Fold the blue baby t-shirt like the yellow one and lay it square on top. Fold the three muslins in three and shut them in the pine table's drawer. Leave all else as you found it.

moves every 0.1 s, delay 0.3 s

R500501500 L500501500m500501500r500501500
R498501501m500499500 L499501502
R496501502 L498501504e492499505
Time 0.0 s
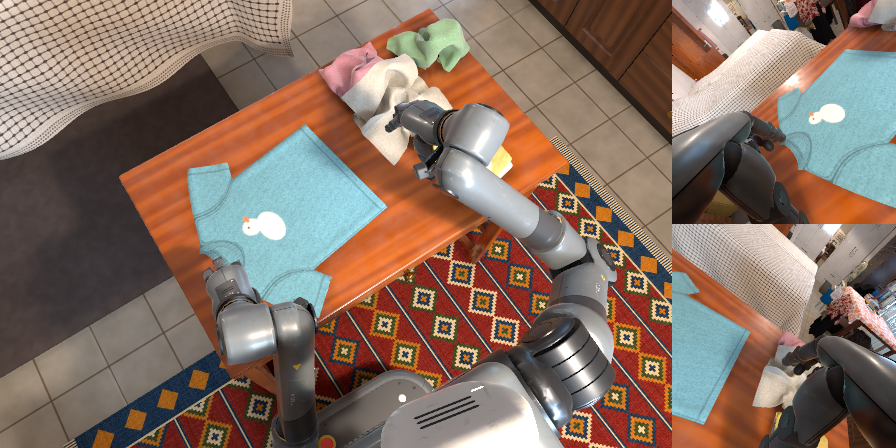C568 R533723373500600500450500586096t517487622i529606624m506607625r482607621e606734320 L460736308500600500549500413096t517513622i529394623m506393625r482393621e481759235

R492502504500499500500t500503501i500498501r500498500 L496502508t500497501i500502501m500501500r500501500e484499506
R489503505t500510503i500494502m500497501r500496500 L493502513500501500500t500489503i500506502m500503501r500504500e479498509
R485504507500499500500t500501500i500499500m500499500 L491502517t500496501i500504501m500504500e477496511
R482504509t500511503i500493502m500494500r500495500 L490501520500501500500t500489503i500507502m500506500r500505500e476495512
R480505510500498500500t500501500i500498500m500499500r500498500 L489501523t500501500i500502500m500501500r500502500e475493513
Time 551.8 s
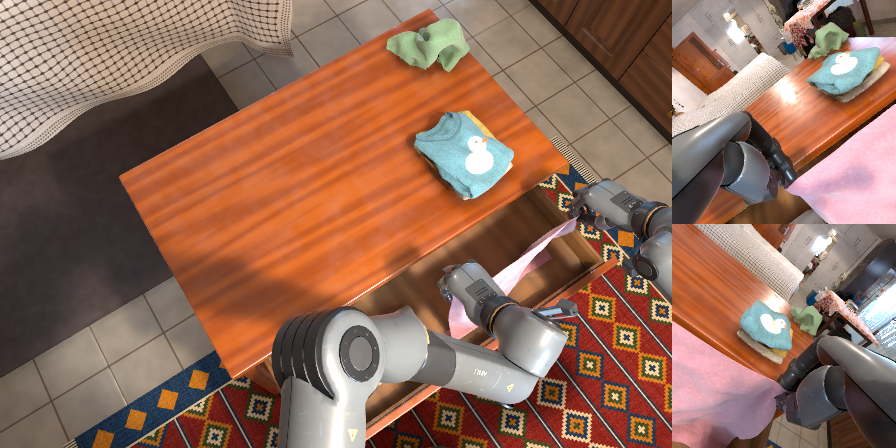C568 R611740347493599511448487584000t515547620i524555625m506555624r487549621e658691237 L554740312493599511552513416000t511447618i523457621m506439627r487452621e498644270

R494510510502500501500 L494511510502500501500e498508499
R495511509502500502500 L494512509502500501500e497513499
R495510510503500502500 L494511509502500501500e496516499
R494513509502500501500 L494512509502500502500e496514498
R495511509503500501500 L494511510502500501500
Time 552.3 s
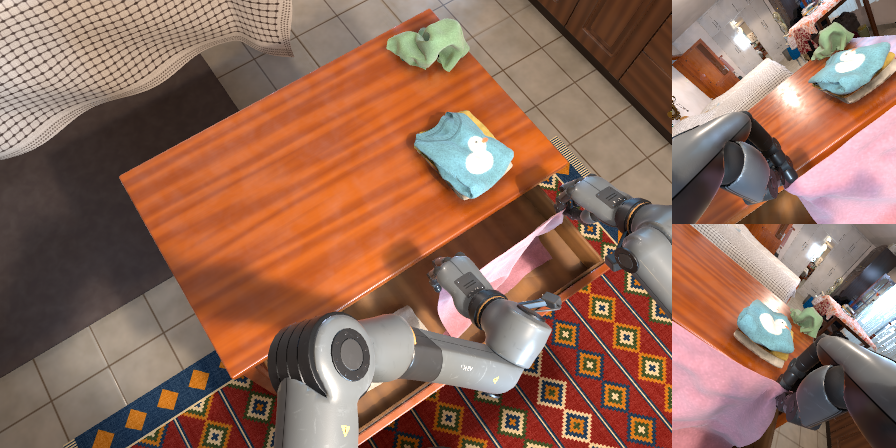C568 R608745352491598515448483584000t515547620i524555625m506555624r487549621e653694241 L551746317491598515552518416000t511447618i523457621m506439627r487452621e496652270

R494511509 L494512509502500501500
R495511509502500501500 L495511509503500501500
R495511509502500501500 L495511508502500501500e499510498
R495511509502500501500 L495511508502500501500e496514497
R495509507502500501500 L495509508502500501500e496511497
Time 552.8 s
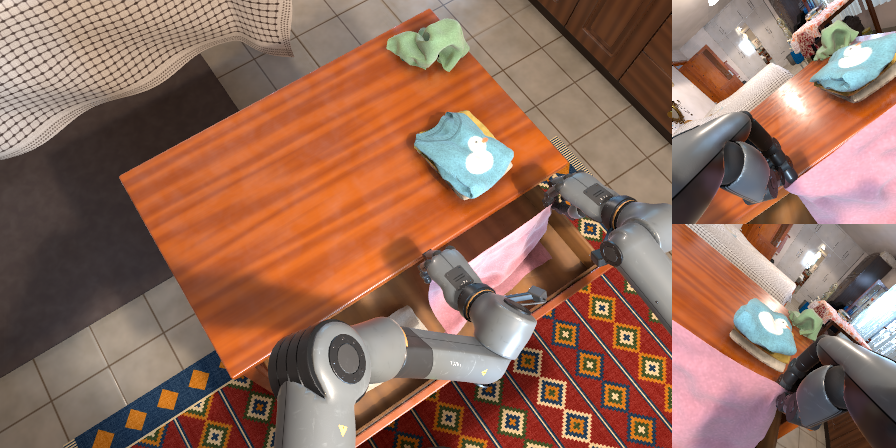C568 R604752358488598519448478583000t515547620i524554625m506555624r487549621e648697244 L548752323489598519552522417000t511447618i523457621m506439627r487452621e495659269

R496507506 L496507506
R497505504501500501500 L497505504501500501500
R499504503 L498504503
R500503502
L500502500m500516492
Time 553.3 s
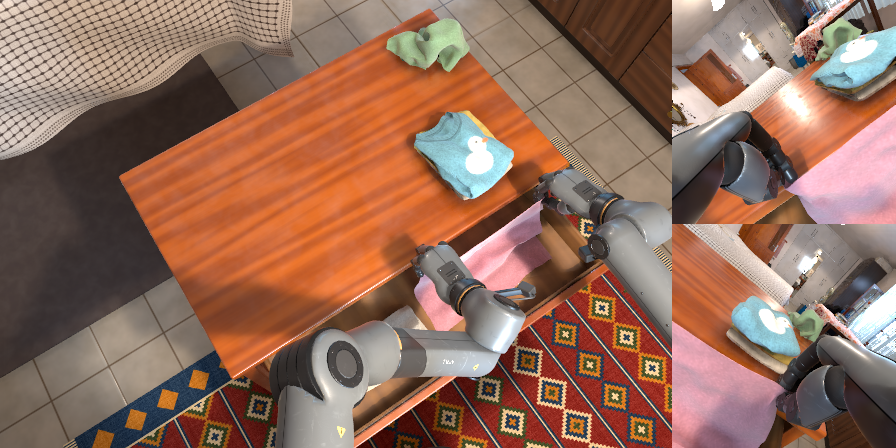C568 R602756362487597521449475582000t515547620i524554625m506555624r487549621e643698248 L545756327487597521551525418000t511447617i523457621m506439627r487452621e495665268

hold
hold
hold
R501500498 L501500499
R502499497 L502499497
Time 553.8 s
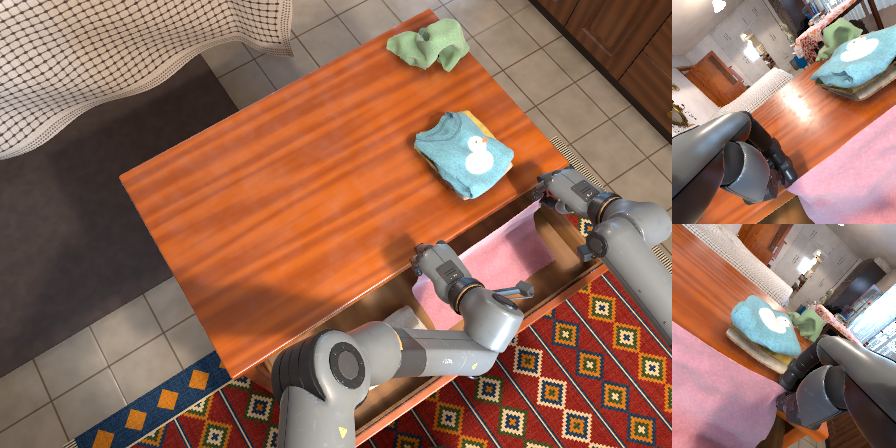C568 R602757363486597522449474582000t515547620i524554625m506555624r487549621e642698249 L545757327486597522551526418000t511447617i523457621m506439627r487452621e495666268

R503498495499501499500 L503498495499500499500
R504498493498501498500 L504498493498500498500
R505498490497500498500 L505498491498500498500
R506498489497500498500 L506498490497500499500
R507499489497500498500 L506498489497500499500
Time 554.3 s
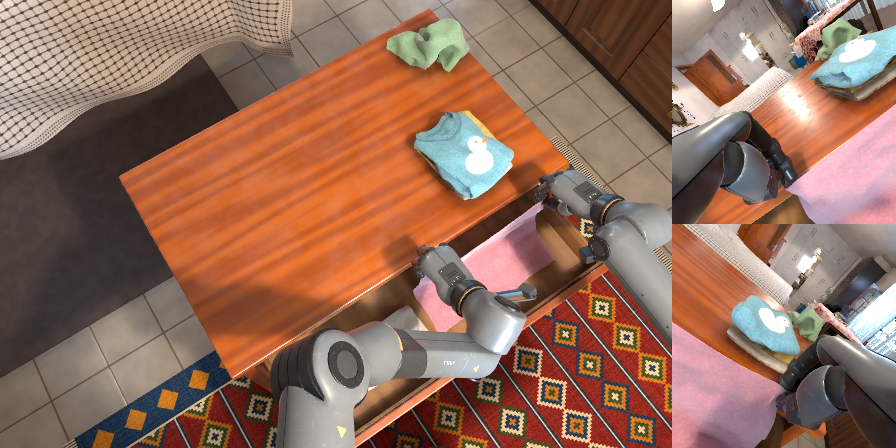C568 R603756361487597521449476583000t515547620i524554625m506555624r487549621e643699247 L546756326487597521551524418000t511447617i523457621m506439627r487452621e495665268

R507500489497500498500 L507499488497500498500
R506500489497500498500 L507501489496500497500
R506501489496500498500 L506502489496500498500e499495501
R506503488496500498500 L506503489497500498500
R506504489496500498500 L507504489496500498500
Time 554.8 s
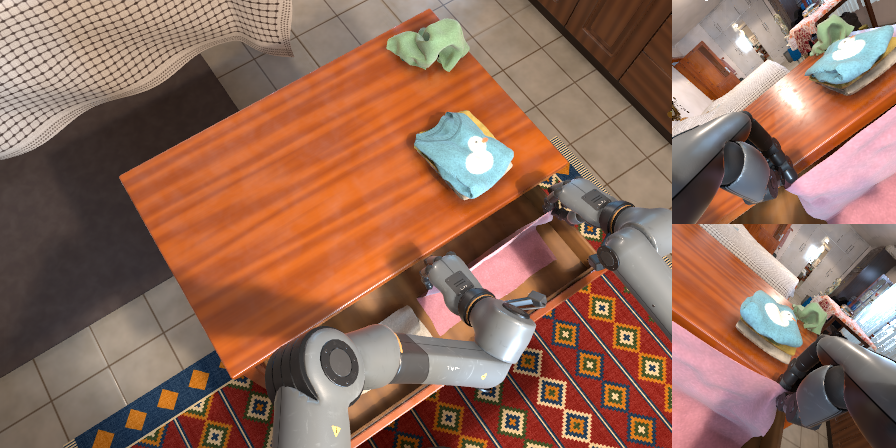C568 R606755355491598516449482584000t515547620i524554625m506555624r487549621e647698244 L550755319491598515552518416000t511447618i523457621m506439627r487452621e494664268

R507506489496500498500 L506507489496500498500
R507508489496500498500 L507508489496500497500
R506510489496500498500 L506509489496500497500
R505510490496500498500 L506510490496500498500
R505510490496500497500 L506511490496500498500
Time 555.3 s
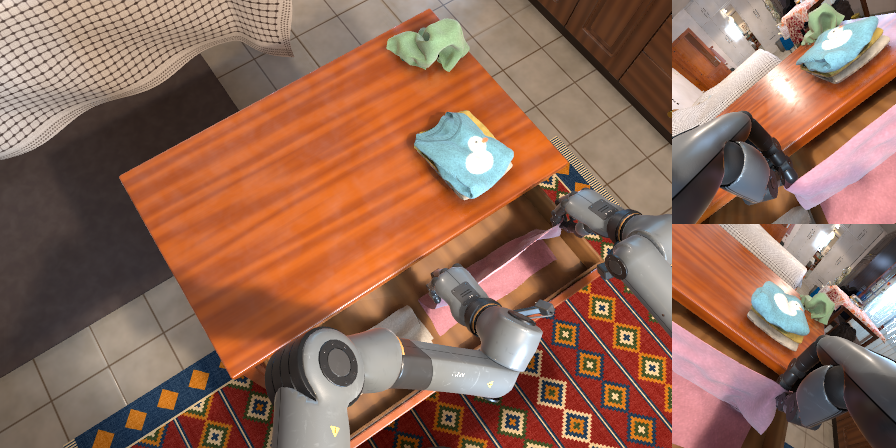C568 R610757348495600508448490585000t515547620i524554625m506555624r487549621e651696240 L553757313495600508552510415000t511447618i523457621m506439627r487452621e493665268

R506509491496500497500 L505510491496500497500
R506510491496500497500 L505510491496500497500
R505511491496500497500 L505511491496500497500e501501500
R504511492496500497500 L505511492496500497500
R504511493495500497500 L504511493496500497500
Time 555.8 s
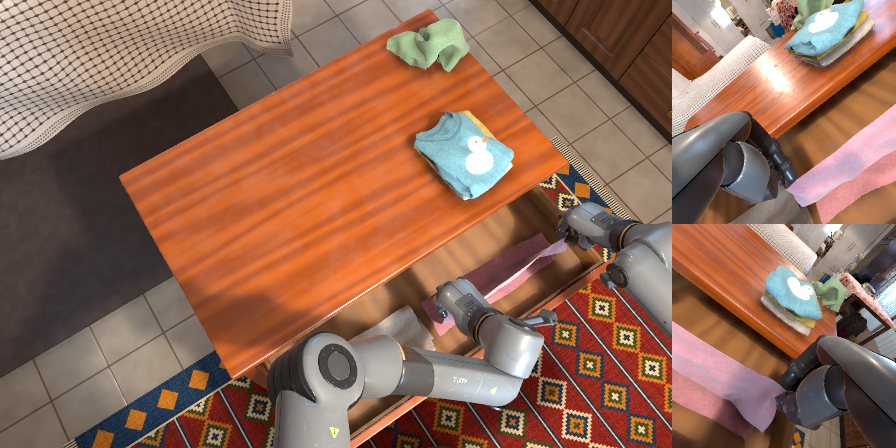C568 R613761342500600501448499585000t515548620i524554625m506555624r487549621e652696239 L556762307500600501553501415000t511447618i523457621m506439627r487452621e494668267

R504512493495500498500 L504512493496500498500
R503513494496500498500 L503513494496500498500
R503513495497500498500 L503514494496500497500
R503512495497500498500 L503513496497500498500
R502512496497500498500 L502511497497500498500
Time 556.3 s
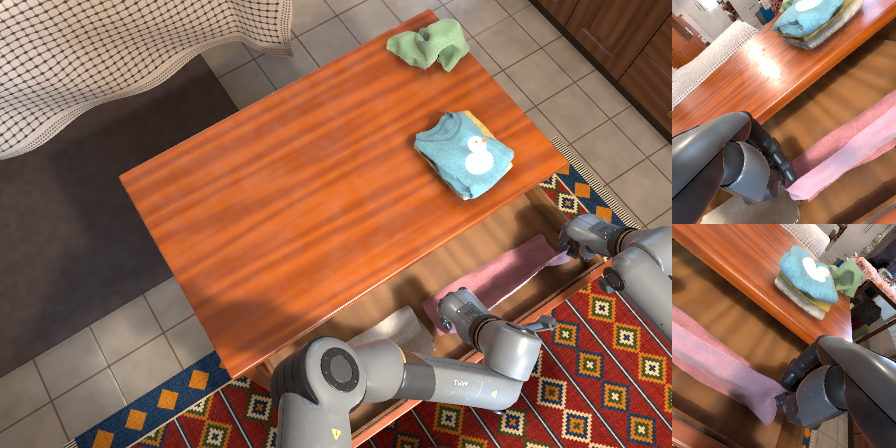C568 R616767338504600492448509585000t515548620i524555625m506555624r487549621e652696239 L559768303504600493552492415000t511447618i523457621m506439627r487452621e494671266

R501510498498500498500 L501510497
R500507499 L500508499499500499500
R500505499 L500506499
R500504499499500500500
hold
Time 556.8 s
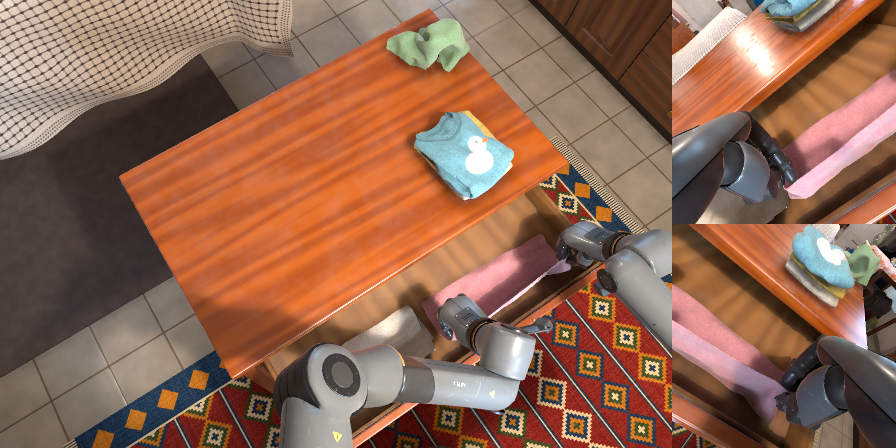C568 R617773336508599488449515584000t515548620i524555625m506556624r487549621e651697240 L560773301508599488552485416000t511447618i523457621m506439627r487452621e495675265

hold
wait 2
R500501501501500500500 L500502501
R500503502 L499503501
R499505503501500501500 L499504502501500501500
R498505503502499501500 L498505503
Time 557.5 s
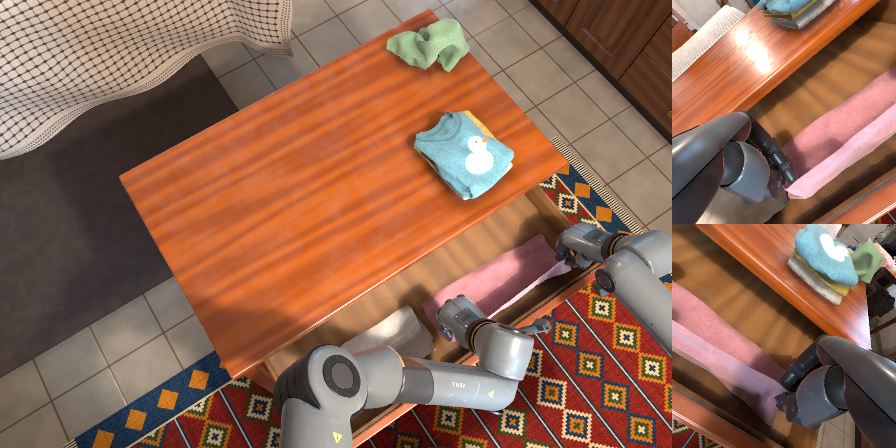C568 R617774335508599487449516584000t515548620i524555625m506556624r487549621e650698240 L560774301508599487552485416000t511447618i523457621m506439627r487452621e495676264

R499505503 L498505502501500501500
R499505503501500501500 L499505502502500501500
R498504504502500501500 L499505503502500501500
R498505503502500501500 L498505504501500501500
R498505503502500501500 L498504503501500501500
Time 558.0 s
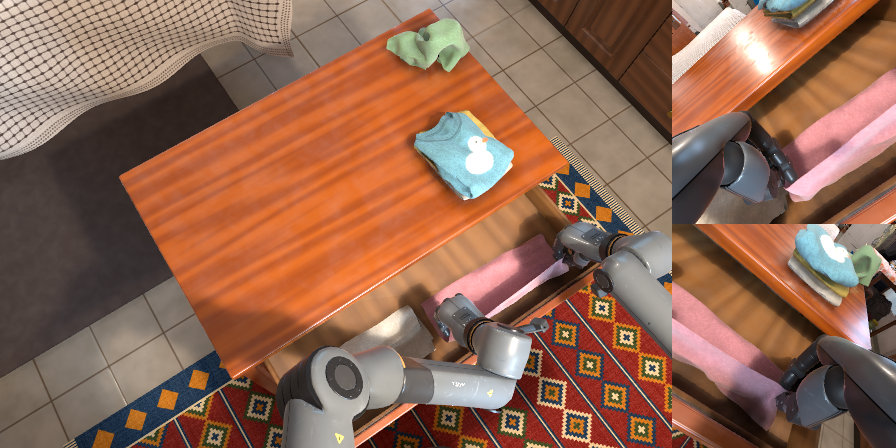C568 R617776337507599489448513584000t515548620i524555625m506556624r487549621e649698241 L560776302507599489552487416000t511447618i523457621m506439627r487452621e496677264

R498504504502500501500 L498504503502500501500
R498504504502500501500 L497504504502500501500
R498504503 L498505504502500501500e503498500
R498504503502500501500 L498504503502500501500
R498504504 L498503504502500501500
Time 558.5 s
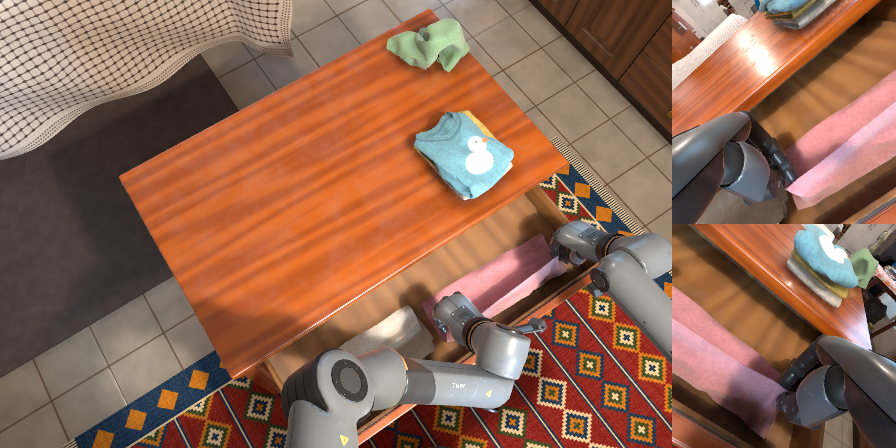C568 R615778339505600493448509585000t515548620i524555625m506556624r487549621e647700241 L559778304505600492552490415000t511447618i523457621m506439627r487452621e497678263

R498504504502500501500 L497504504
R497503505502500501500 L498504504501500501500
R498503504502500501500 L497504504502500501500
R498504504502500501500 L497504504502500501500
R498504504502500501500 L498504504502500501500
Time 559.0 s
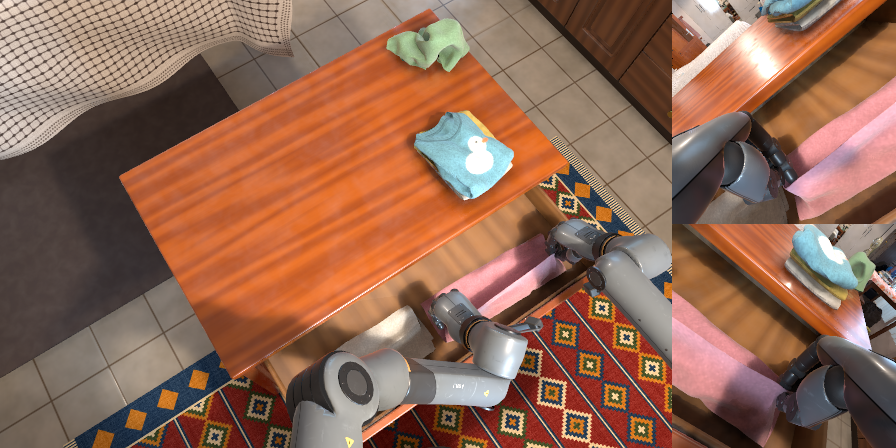C568 R614779341503600496447505585000t515548620i524555625m506556624r487549621e645700242 L557779306503600495552494415000t511447618i523457621m506439627r487452621e498679263

R497503504502500501500 L498503504502500501500
R498503504501500501500 L498503504502500501500
R498504504502500501500 L498503504502500501500
R498504504502500501500 L498504504502500502500
R498504503502500501500 L497504504502500502500
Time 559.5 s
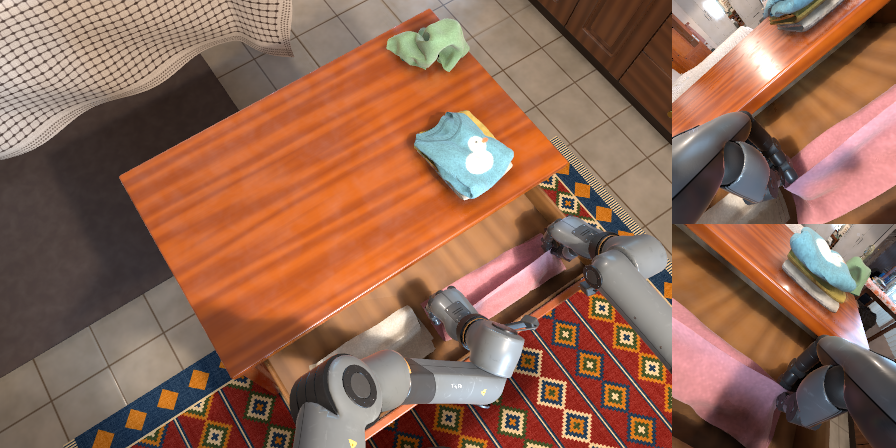C568 R613781344501600499447501585000t515548620i524555625m506556624r487549621e644701243 L556781308501600498552498415000t511447618i523457621m506439627r487452621e499680262

R497503503502500502500 L497504503502500501500
R497504504502501502500 L497504503502500501500
R498504504502500501500 L498504504502500501500
R499504504502500501500 L498504504502500501500
R498503504503500501500 L498504504502500501500
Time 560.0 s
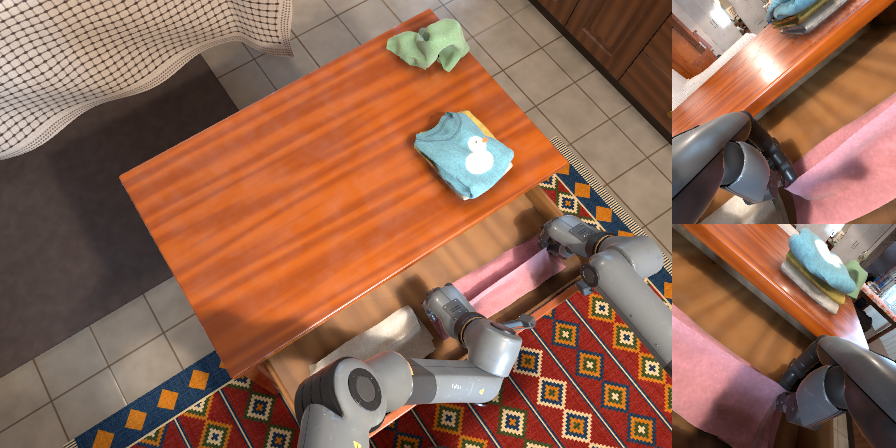C568 R612782346499600502447497585000t515548620i524554625m506556624r487549621e642702244 L555782311499600502552503415000t511447618i523457621m506439627r487452621e501681261

R497503504503500501500 L498504504502500502500
R498504503502500501500 L497504504503500502500
R498504504502500502500 L497504503e498505498
R498504504502500502500 L498504503502500501500e498505497
R498504504502501501500 L497504504502500501500e500504498
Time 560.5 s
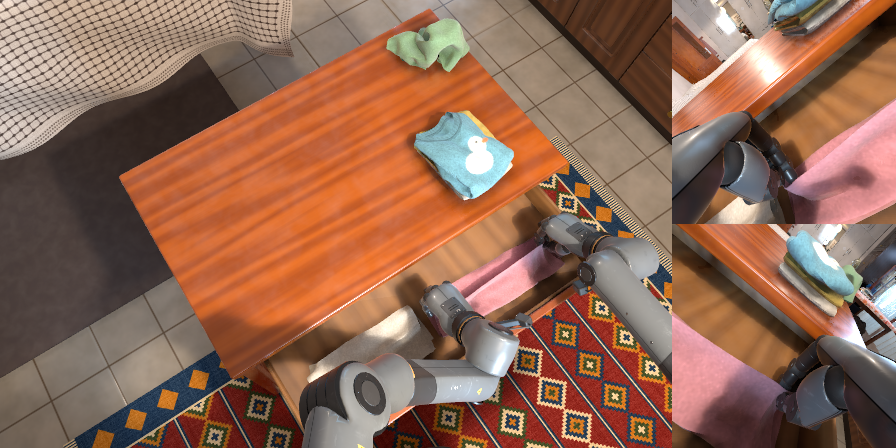C568 R610784348497600507448492585000t515548620i524554625m506555624r487549621e640703245 L553784313496600506552507415000t511447618i523457621m506439627r487452621e502683260

R498504503502501501500 L498504504502501501500e501503498
R498504503502500501500 L498504504502500502500e501504497
R498504504502500501500 L498504503503500502500e501505497
R498504504502500501500 L498504504e500504498
R498504504502500501500 L498505504502500501500e500503497
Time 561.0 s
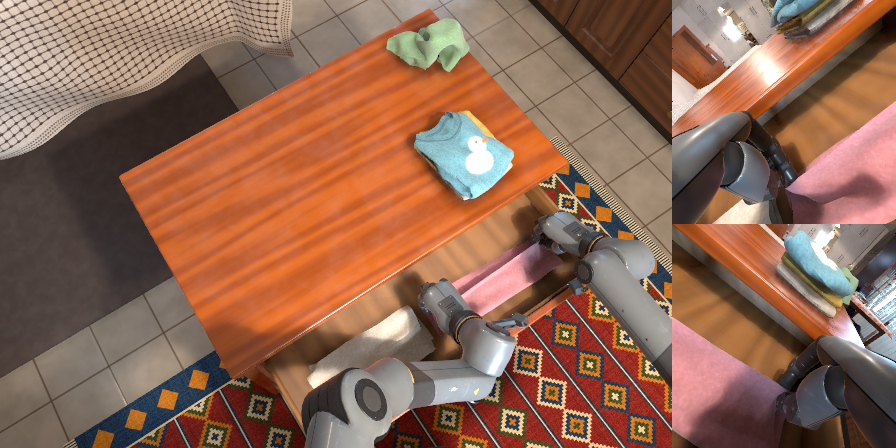C568 R609785350494599511449488585000t515548620i524554625m506555624r487549621e638703246 L552786315494599510552511415000t511447618i523457621m506439627r487452621e503686258

R498505503502500501500 L498505503502500501500e501504497
R498505503502500502500 L498504503502500501500e500504496
R498504503502500502500 L497504504502500501500e500505496
R498503503502500501500 L498504503502500501500e499505496
R499503502 L499503502e499504498
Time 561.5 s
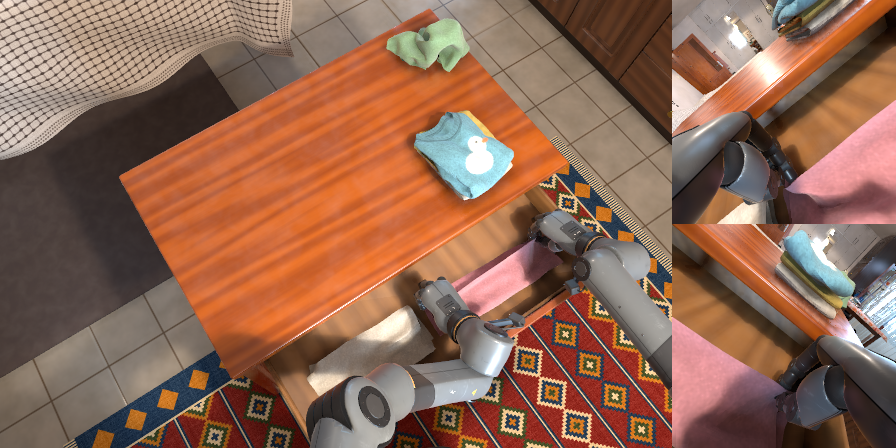C568 R608787352492599514449484584000t515547620i524554625m506555624r487549621e636704248 L551787317491599514551516416000t511447617i523457621m506439627r487452621e504689256

Le498501499
hold
hold
R500502501 L499502500
R500502501501500501500 Lt509484492e498502499
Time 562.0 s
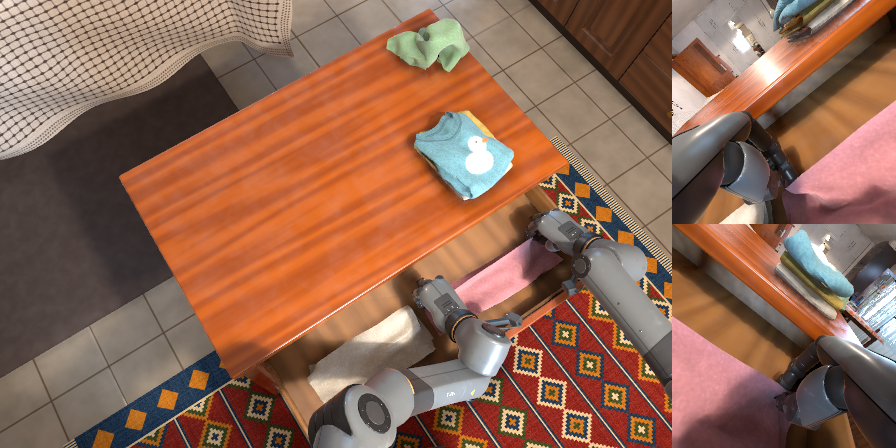C568 R607788353490598517449481584000t515547620i524554625m506555624r487549621e635704249 L550788319490598516551519416000t511447617i523457621m506439627r487452621e505692254

R500502501t504515493i499486494m500493497r500502500 L499502501501501501500t508491496i500503498m500513494r500498500
Rt502500500i500496498m500498499r499506500 L499502501502500501500t506505503i501493502m500508496r499494500e499505497
R500502501501500501500t501489503i500503500m500502500r499507500 L500502500502500501500t506516506i501486504m500503498r499493500e499506496
R500503501502500501500t501488503i500503500m500502500r499507500 L500502500t506518506i501486504m500504497r499493500e499505496
Rt502486503i501505500m500504500r499507500 L500502501501500501500t504523506i502480505m500502497r499493500e499504497
